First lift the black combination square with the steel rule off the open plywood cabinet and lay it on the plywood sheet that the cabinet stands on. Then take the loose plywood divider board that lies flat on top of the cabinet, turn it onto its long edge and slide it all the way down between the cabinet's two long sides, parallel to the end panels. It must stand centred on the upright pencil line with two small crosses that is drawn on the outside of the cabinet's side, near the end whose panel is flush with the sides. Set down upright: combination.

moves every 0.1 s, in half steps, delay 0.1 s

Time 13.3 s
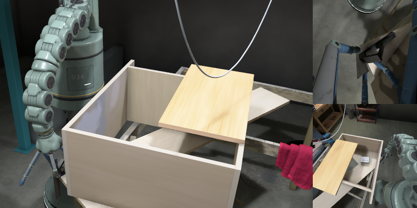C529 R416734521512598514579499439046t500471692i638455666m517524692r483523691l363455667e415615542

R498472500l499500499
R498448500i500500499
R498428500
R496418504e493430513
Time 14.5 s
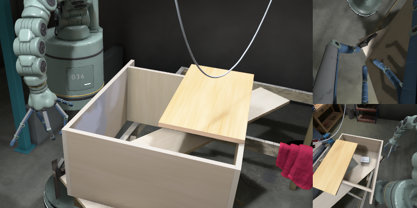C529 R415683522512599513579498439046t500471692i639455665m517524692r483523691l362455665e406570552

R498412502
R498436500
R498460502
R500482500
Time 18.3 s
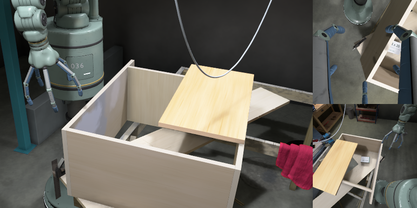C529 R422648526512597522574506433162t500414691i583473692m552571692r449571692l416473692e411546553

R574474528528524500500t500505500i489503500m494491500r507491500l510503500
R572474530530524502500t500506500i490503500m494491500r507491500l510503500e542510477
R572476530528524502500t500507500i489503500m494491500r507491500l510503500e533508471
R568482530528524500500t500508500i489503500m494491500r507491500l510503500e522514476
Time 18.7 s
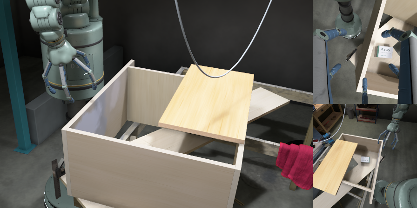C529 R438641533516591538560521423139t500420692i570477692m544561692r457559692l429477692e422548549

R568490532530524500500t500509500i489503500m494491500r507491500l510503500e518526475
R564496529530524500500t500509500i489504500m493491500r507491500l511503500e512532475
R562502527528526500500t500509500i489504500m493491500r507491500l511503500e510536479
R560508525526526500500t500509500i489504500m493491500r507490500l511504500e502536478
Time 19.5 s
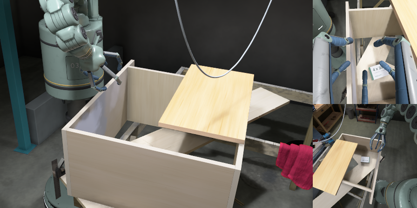C529 R468640548533569565528558424081t500446692i540487692m526536692r476534692l458486692e428563539

R556518525526526500500t500512500i496501500m497495500r502497500l506502500
R556518527526526500500t500512500
R558518529526526500500t500504499i491503498m494491498r506492498l510503498
R558518527528526500500t500516495i475508492m484478492r516478492l526508492
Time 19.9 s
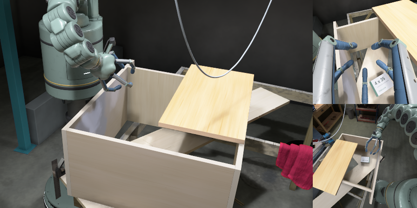C529 R480643554543557570516572432064t500459692i535489692m522530692r478530692l464488692e430570538

R558518529528526502500t500504499i496501499m497497499r502497499l504501499
R556518529526526502500t500500501i509497502m506508502r494508502l491497502
R556518529526524502500
R556522529526524502500
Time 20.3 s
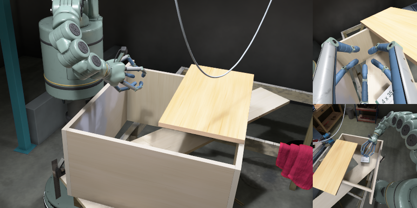C529 R493646560556543571503585447047t500467690i527491690m517523690r484523690l473491690e433578539

R556528527526526502500
R552532528526526502500
R550542528526526502500
R550546526526524502500
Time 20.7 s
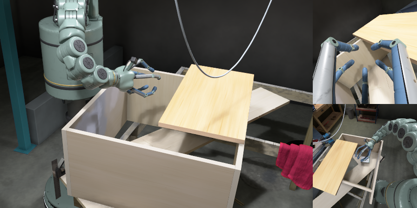C529 R507652567570529566492594468059t500464691i534489691m521529691r479529691l466489691e437590542

R546544526526522502500
R540540521522520502500
R527530514514516501500
R515518509508510501500
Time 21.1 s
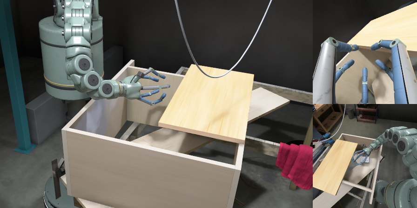C529 R516660571578519560487598486059t500464691i534489691m521529691r479529691l466489691e439600544

R508506505
hold
hold
hold
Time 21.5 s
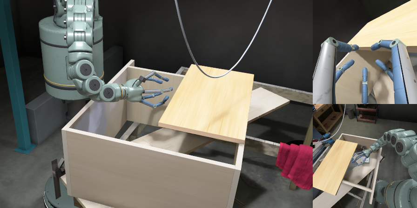C529 R519662572580517557486599490059t500464691i534489691m521529691r479529691l466489691e440603545

R512500499
R530500499
R550500500
R566498497
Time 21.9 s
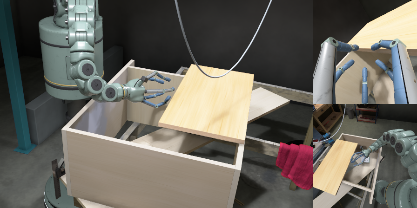C529 R523662572580517557486599490059t500464691i534489691m521529691r479529691l466489691e445604546

R572498498
R570500500
R552506498
R532508499
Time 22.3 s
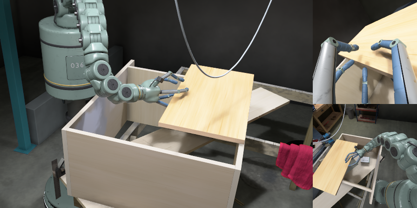C529 R538662572580517558487599490059t500464691i534489691m521529691r479529691l466489691e455607549

R514506499
hold
hold
hold
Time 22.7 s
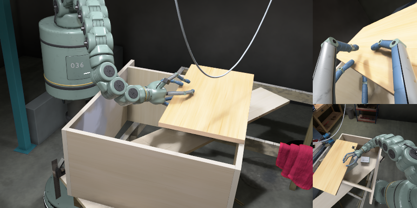C529 R541663572580517557487599490059t500464691i534489691m521529691r479529691l466489691e456608549

Rt500504500i496501500m497496500r502497500l504501500
hold
Rt500504500i496501500r502497500l504501500
Rt500504500i496501500m497496500r502497500l504501500
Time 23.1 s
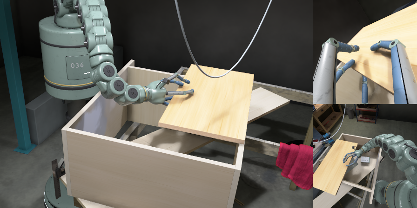C529 R541663572580517557486599490053t500468691i531490691m519527691r480527691l468490691e456608549

Rt500504500i496501500r502497500l504501500
Rt500504500i496501500m497497500r502497500l504501500
Rt500504500i496501500m497496500r502497500l504501500
Rt500504500i496501500r502497500l504501500
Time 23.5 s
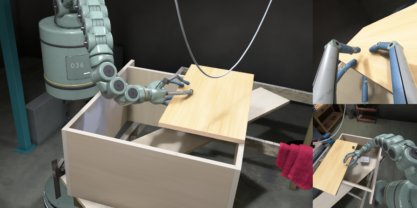C529 R541663572580517557486599490043t500473691i526492691m517523691r483523691l473491691e456608549

Rt500504500i496501500m500501500r502497500l504501500
Rt500504500i496501500r500501500l504501500
Rt500504500i496501500l504501500
Rt500504500i496501500l504501500
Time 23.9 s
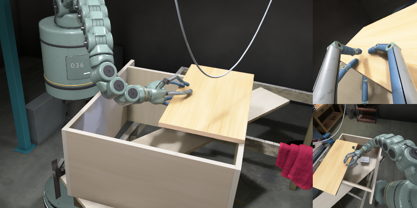C529 R541663572580517557486599490040t500478691i521493691m517523692r483523691l478493691e456608549

Rt500504500i496501500l504501500
Rt500504500i496501500l504501500
Rt500504501i496501500l505502500
Rt500504501i495502500l505502500
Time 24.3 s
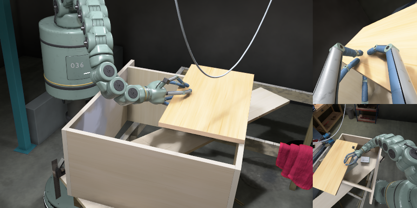C529 R541663572580517557487599490037t500483691i519494691m517524692r483523691l481494692e456608549

Rt500504500i495502500l506502500
Rt500506500i494502500l506502499
Rt500506500i493502499l507502499
Rt500505500i493502499l508502499
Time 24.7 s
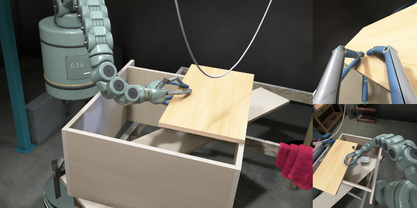C529 R541662572580517557487599490034t500489692i516495693m517524692r483524691l484495693e456608549

Rt500506500i492503499
Rt500505500i492503499l508503499
Ri491503498l509503498
Rt500500499i490503498l509503498
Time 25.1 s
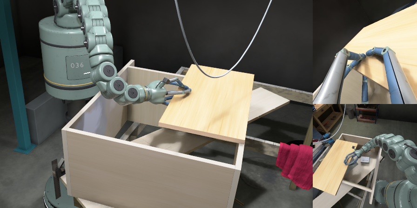C529 R541662572580517557487599490030t500496692i513496694m518524692r483524692l487496694e456608549

Ri490503498l510503498
Rl510503498
Rt500508497i484505493m493490497r507491497l515505493
Rt500523488i464512479m480472486r520473487l535511479
Rt500535479i447517463m468456473r531457474l552517463
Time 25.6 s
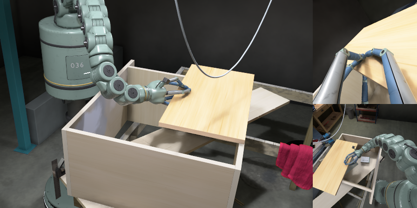C529 R541662572580516557487599490030t500496691i511497694m518524692r482524692l489496694e456608549

Rt500537476i445518459m465452468r535452468l554518460
Ri446518460l553517461
Ri447518461r534453469l552517462
Rt500535478r534454469
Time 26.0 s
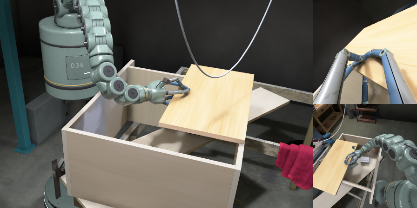C529 R541662572581516557488599490026t500500689i507498692m517523691r483523691l493498692e456608549

hold
hold
R502496498502500504500
R504482498506502504500i448518461r534454469l551518463
R510458495510502505500i448518462r535454469l552517461
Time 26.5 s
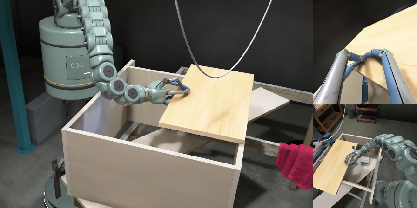C529 R541662572580516557487599492026t500500689i507498692m517523691r483523691l493498691e456608549

R517436493514502505500i448518462m465453468r535454469
R521424492517502507500i447517460m465454469r535454469
R521412492517500509500
R521402490513500511500m465454470r534455471
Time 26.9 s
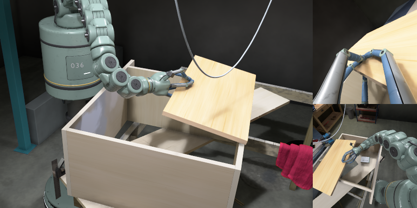C529 R544649571580514558481598503025t500499689i507498692m516523690r484522690l493498692e457600549

R517400487509500515500m465454470r533456471l552517461
R507394487508500521500t500536477m465454470r533457472
R495394488508502525500m465453469r533457472
R483398491510502525500m464453469r533458473
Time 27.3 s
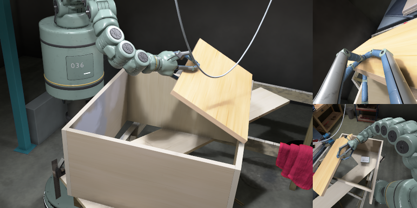C529 R547629568578524558463592512026t500499690i506498692m517524691r485521689l494498692e459579550

R473404492510504525500m464453469r533458473
R465410489510504525500r533458473l552517460
R467414491510506523500r533458474
R465426491512508523500r533458474
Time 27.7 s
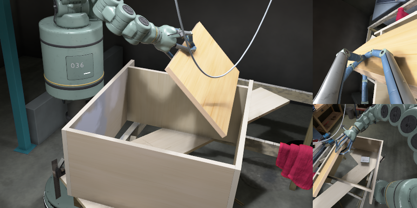C529 R540609566570540559438576521026t500499690i506498692m518524691r485521689l494498692e455552554

R461436491512510523500r533458474
R455452490512512521500r533458474
R452458494514514521500r533459474
R450464496514516521500r533459473l553517459
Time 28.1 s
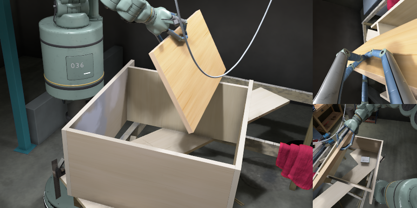C529 R530600565565550558426557535026t500499690i506498692m517524691r485521689l494498692e449541557

R448468494514518521500r533459473
R448470494514518521500r533459474l552517461
R448470494514516523500r533459474
R450472494516518523500r533459474
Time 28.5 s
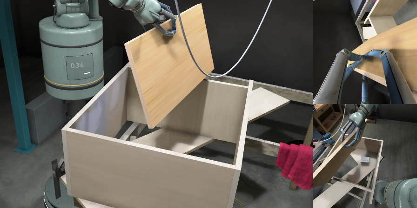C529 R521595564562555555422539549025t500499690i506498692m517524691r485521689l494498692e444534559

R454474492516518523500r534459474
R461478489516522521500r534459473
R469486481515526517500r534459473
R476492478515528513500r534459473
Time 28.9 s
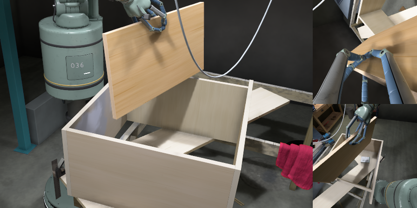C529 R511592561561560552427516567025t500499690i506498692m517523690r484521689l494498692e438528561

R480502476513530511500r534459473
R486522475513530511500r534458473
R492542471511528509500r535458473
R501568468507520507500r535458473
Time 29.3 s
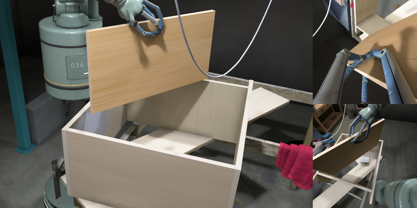C529 R509598554566561543443504582025t500499690i506498692m517523690r484522690l494498692e434529561

R504588470504512502500t500537476m466454470r532455471
R508596471500508500500
R508594471498508500500
R507588462500512500500
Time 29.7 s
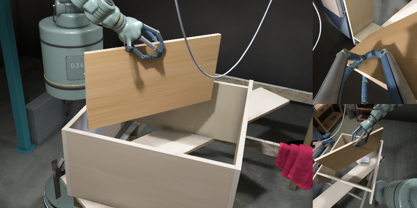C529 R511619547569561538450502587025t500499690i506498692m516523690r484522690l494498692e436542555

R506578452500518500500
R503552436500524500500
R500530428500530500500
R497514419498536500500
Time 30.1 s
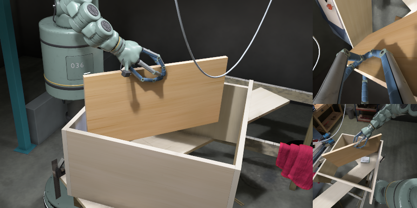C529 R513634534575561527465501594025t500499690i506498692m516523690r484522690l494498692e435553549

R497502419498536500500
R498498426500532500500
R499496438500526500500
R498494456500520500500
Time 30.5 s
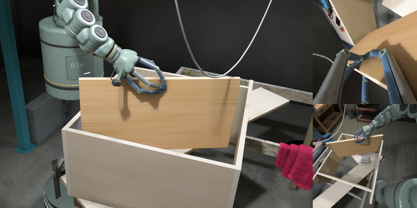C529 R513636517579561508489502599025t500499690i506498692m516523690r484522690l494498692e434556548

R496492476500512500500
R497492492
R500490498
hold
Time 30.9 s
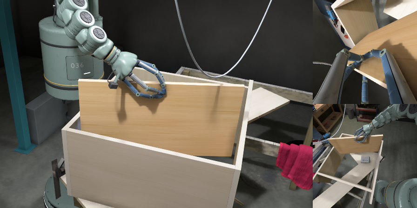C529 R514636513579562504494502600025t500499690i506498692m516523690r484522690l494498692e434556548

hold
R496492502502502498500
hold
R494492498
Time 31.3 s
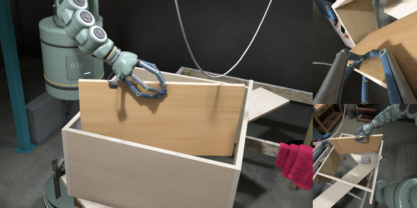C529 R513636513579561503495501600025t500499690i506498692m516523690r484522690l494498692e434556548

R491494485500504500500
R486498471500510500500
R483500458502516498500
R481502458502522498500
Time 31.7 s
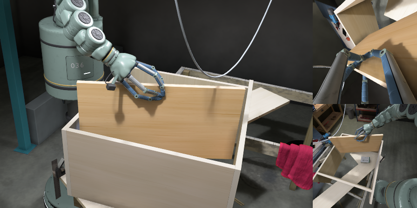C529 R512637508579561500499501600025t500499690i506498692m516523690r484522690l494498692e433557547

R484504471500526498500
R491502489500526498500
R494502501502526500500
R497512508502522500500
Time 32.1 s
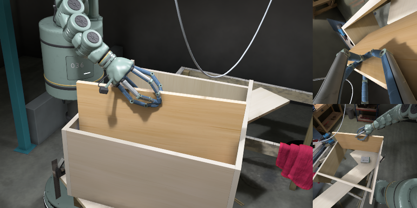C529 R510640501578561483521501598025t500499690i506498692m516522690r484522690l494498692e432557550

R498526506500516500500
R496542506
R498550504502502498500
R496554502
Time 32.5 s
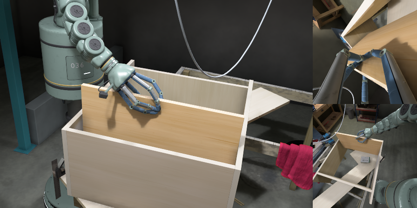C529 R509648501576561477528501596025t500499690i506498692m516523690r484522690l494498692e432560551

R496554502
R498556504
R498556506500500500500
R498546506
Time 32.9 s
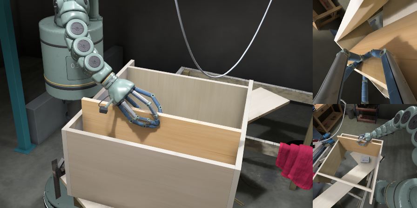C529 R510662501576561477528500596025t500499690i506498692m516522690r484522690l494498692e434571549

R498532502
R496514500
hold
hold
